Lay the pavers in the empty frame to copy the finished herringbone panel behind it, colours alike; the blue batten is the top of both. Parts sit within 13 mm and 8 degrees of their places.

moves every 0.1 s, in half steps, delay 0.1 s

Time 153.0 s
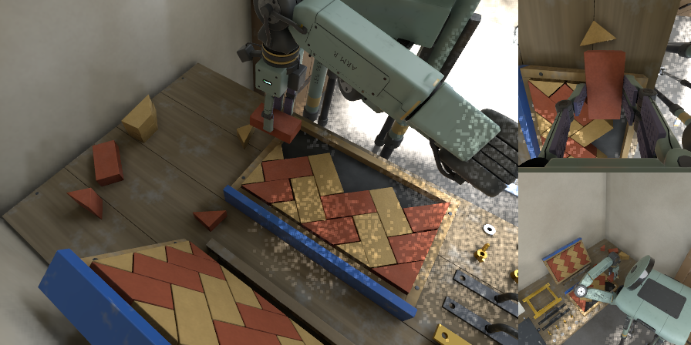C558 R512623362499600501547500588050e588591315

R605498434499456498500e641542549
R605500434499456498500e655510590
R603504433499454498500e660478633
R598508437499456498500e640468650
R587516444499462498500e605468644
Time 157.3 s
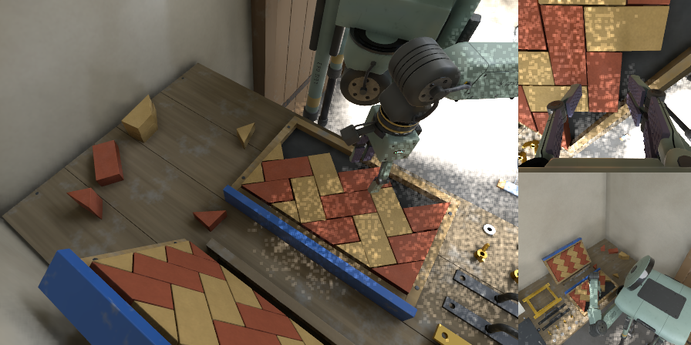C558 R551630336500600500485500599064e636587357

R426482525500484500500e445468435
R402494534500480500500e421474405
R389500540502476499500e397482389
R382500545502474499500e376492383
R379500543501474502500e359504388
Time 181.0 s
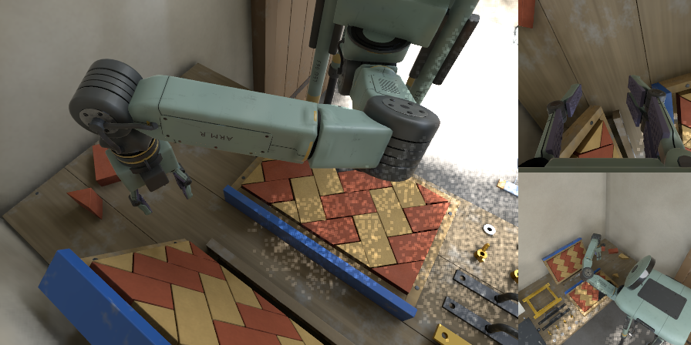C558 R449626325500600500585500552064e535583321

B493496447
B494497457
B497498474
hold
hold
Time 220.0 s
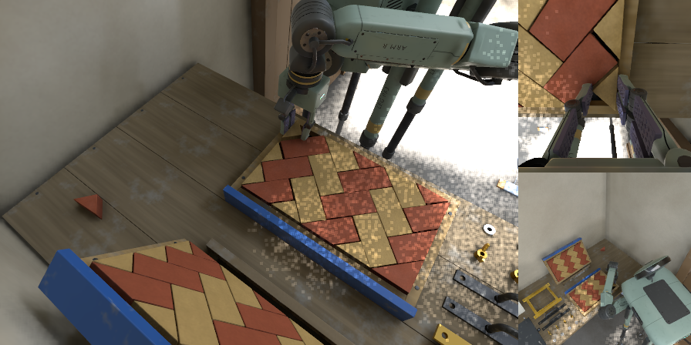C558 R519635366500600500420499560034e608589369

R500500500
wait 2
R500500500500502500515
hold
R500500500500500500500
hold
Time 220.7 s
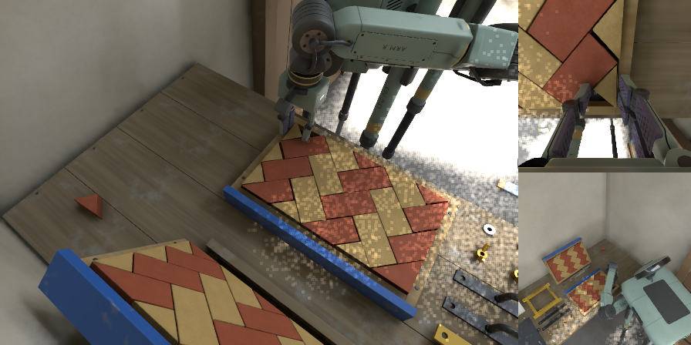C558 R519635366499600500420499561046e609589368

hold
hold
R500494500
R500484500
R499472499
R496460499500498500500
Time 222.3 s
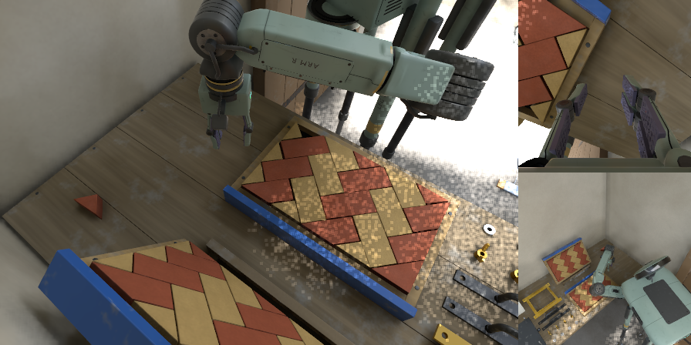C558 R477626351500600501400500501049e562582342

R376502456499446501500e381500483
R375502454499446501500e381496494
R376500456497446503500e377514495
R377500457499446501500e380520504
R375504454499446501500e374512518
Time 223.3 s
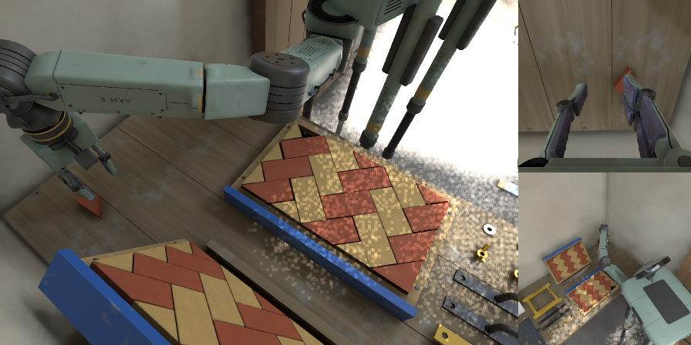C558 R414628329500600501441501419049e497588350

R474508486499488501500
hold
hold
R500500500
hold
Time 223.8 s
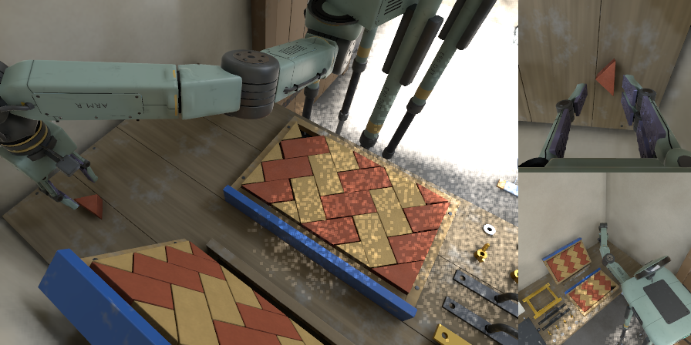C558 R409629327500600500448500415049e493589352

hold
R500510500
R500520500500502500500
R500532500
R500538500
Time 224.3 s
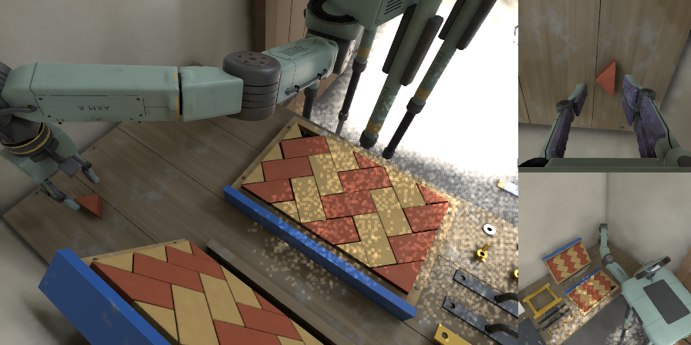C558 R409631327500600500447500415049e494590351

R501538499
R500532497
R500522500
R499514501
hold
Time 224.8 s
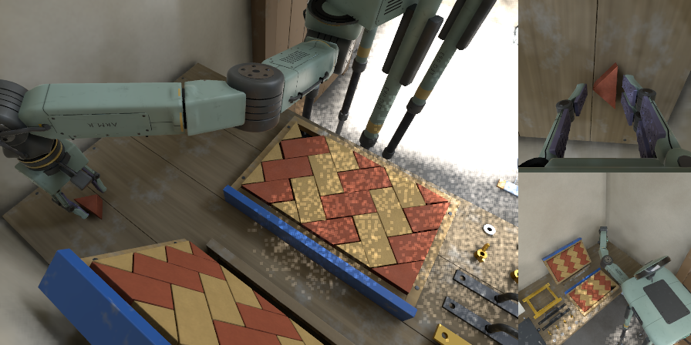C558 R409640327500600500447500415050e496594348

R500502500
hold
hold
R500500500500500500477
hold
hold
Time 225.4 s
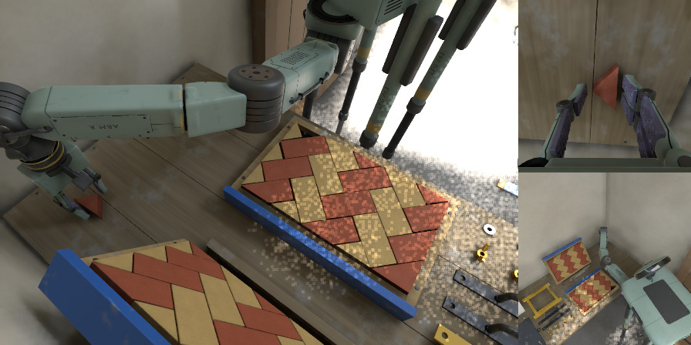C558 R409641327500600500447500415049e496594348

hold
hold
hold
R500492500
R500482500
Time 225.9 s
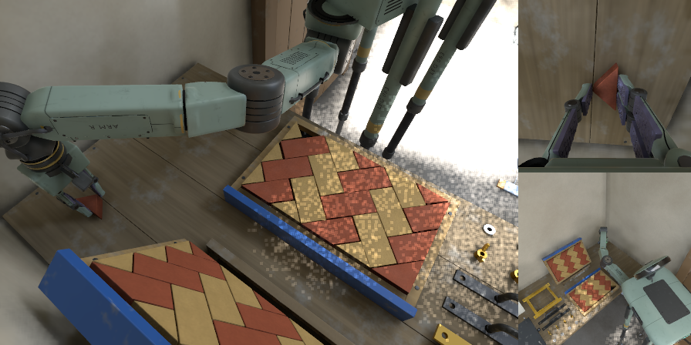C558 R409641327500600500447500415034e496594348

R506462503500506500500
R517444505499514501500
R538434512499528501500
R563436521500548500500
R587450531501568499500
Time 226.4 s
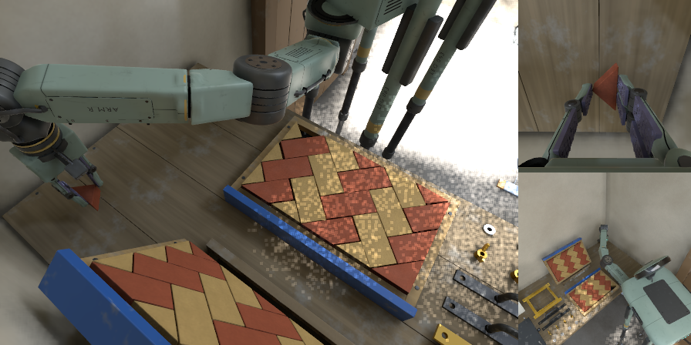C558 R413630329499600499437499422034e500588348

R610472536501586499500
R620490540501594499500e622502459
R625496543501600499500e621516464
R625498543501598499500
R625500543503598497500
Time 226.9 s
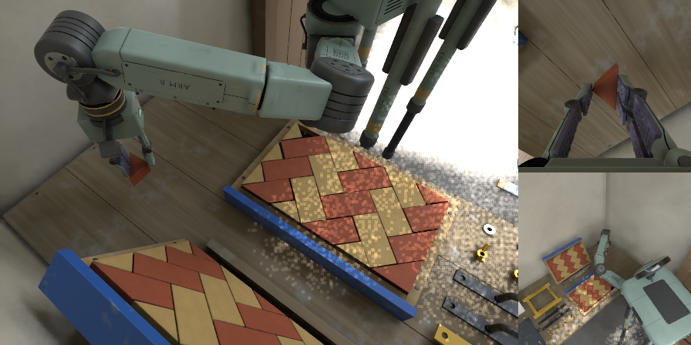C558 R445622340498600499400498498034e536586338

R625500543503600497500e609526491
R625500543501600499500e612518502
R624500541501598499500e613508515
R625500543500600497500e621496530
R625500543501600499500e623494543
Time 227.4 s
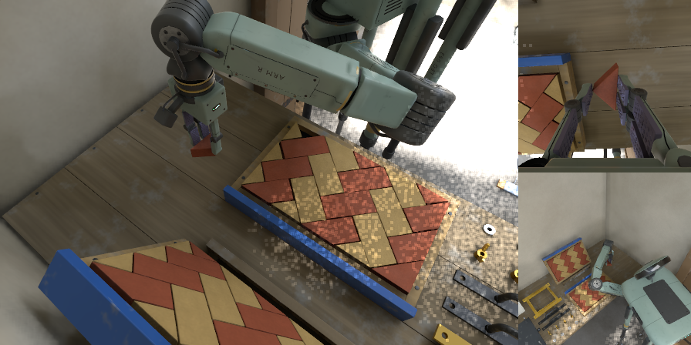C558 R478622351499600499438500578034e567590340

R623500543501598499500e623500551
R624502541501598499500e619506561
R624504541500598497500e623502580
R617510540500592497500e616502592
R597518535503578497500e598508589
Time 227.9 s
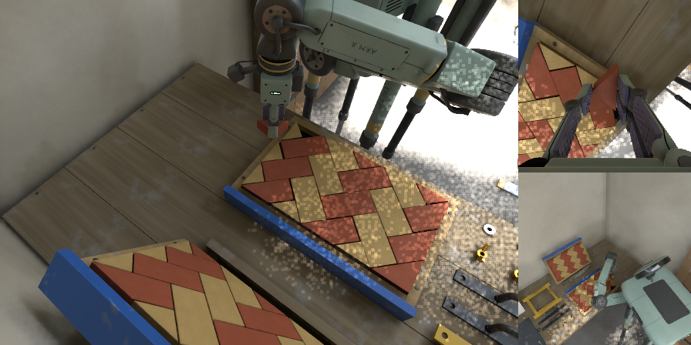C558 R511623362499600499523501597034e601590359

R573520525503560497500e574512573
R547516517501540499500e549506556
R524510509501522499500e525500532
R510504504e510498515
Re504496507
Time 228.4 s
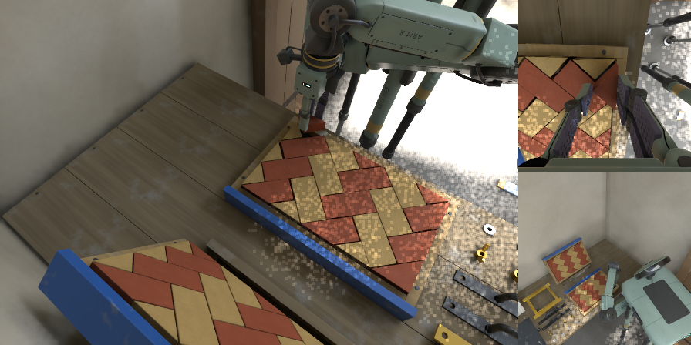C558 R526627368500600500560500580034e612592372

hold
hold
R500502500
R500508500
R500510500
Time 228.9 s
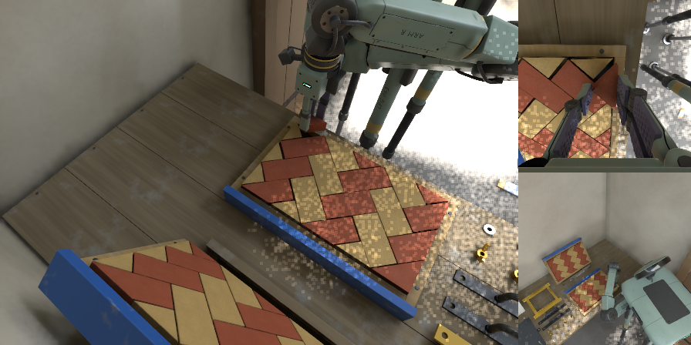C558 R526628368500600500560499580034e612592372

R500510500
R501510499
R501512499
R500512500
R499508499
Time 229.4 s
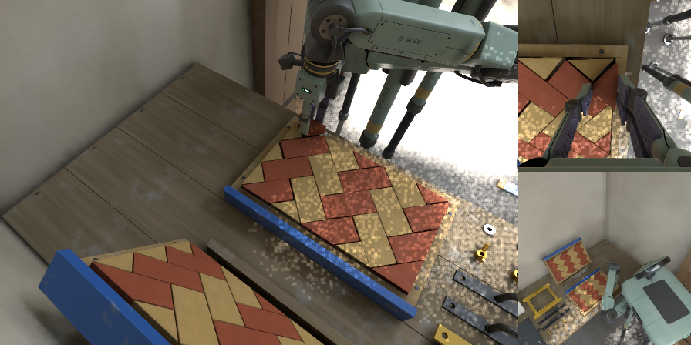C558 R526631367501600500560499580034e613594372

R496506496
R497506497
R499508499
R500510500
R500512500
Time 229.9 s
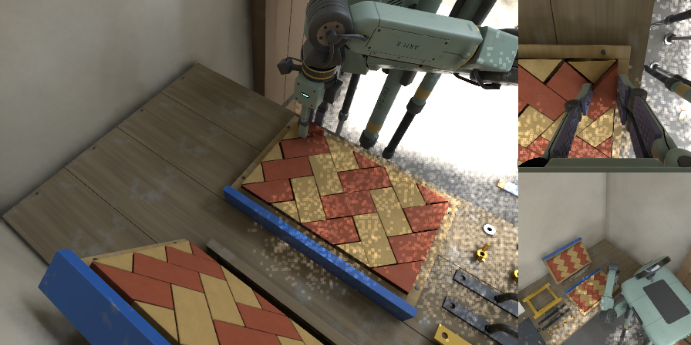C558 R526633367501600500560499580034e613595371

R500510500
R500508500
hold
hold
hold
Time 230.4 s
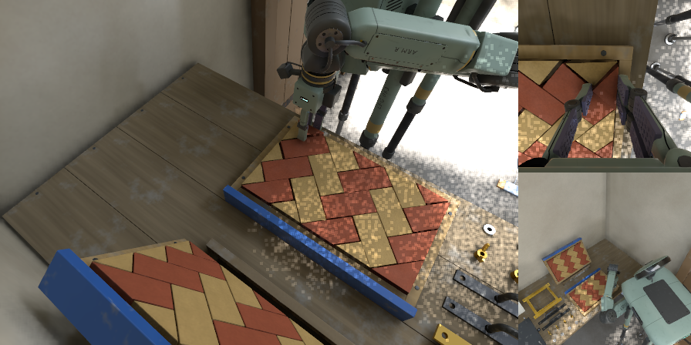C558 R525635367500600501560499580034e613595371

R500500500500500500532
hold
hold
hold
hold
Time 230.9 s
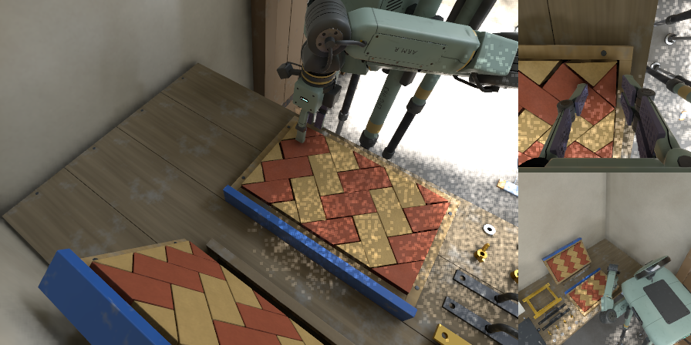C558 R525635367500600501560499580052e613595371

hold
hold
hold
R500494500
R500482500
R496464502
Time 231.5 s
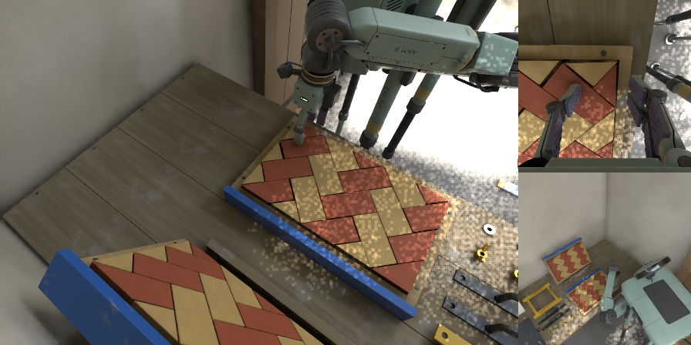C558 R525634367500600500560499580066e613595371

R485442505
R465426508
R441422515e433448452
R424426519e405468420
R418430519e388482409
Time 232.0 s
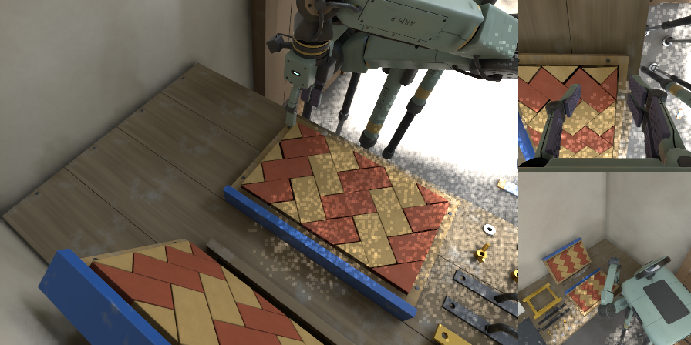C558 R516617369500600500560500580066e599584361

R427440518e392490422
R449462515e417500445
R470482508e447508466
R487494502
hold
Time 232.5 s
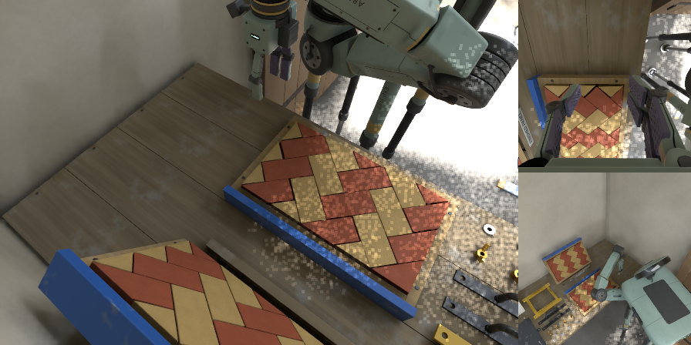C558 R502606373501600500560499580066e580583348

hold
hold
hold
hold
hold
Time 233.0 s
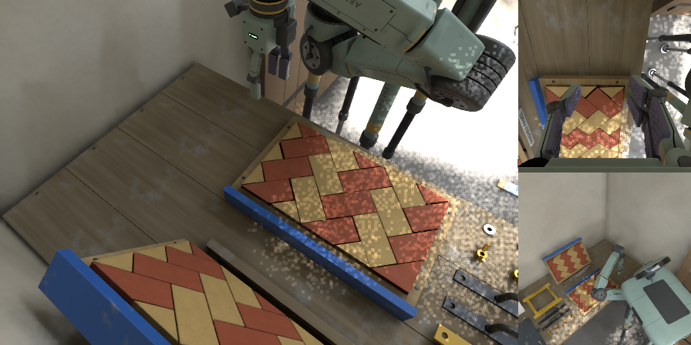C558 R502606373500600500560500580066e580583348

hold
hold
hold
hold
hold
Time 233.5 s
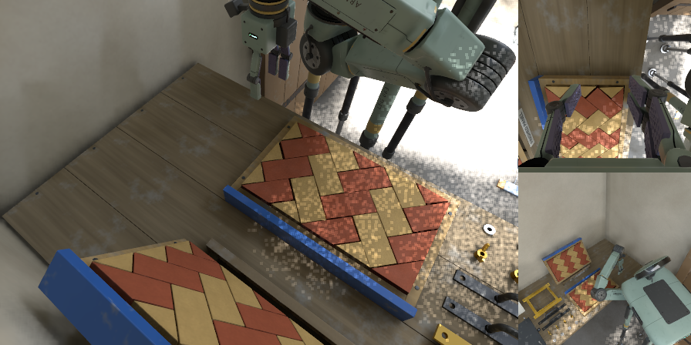C558 R502606373500600500560500580066e580583348

done
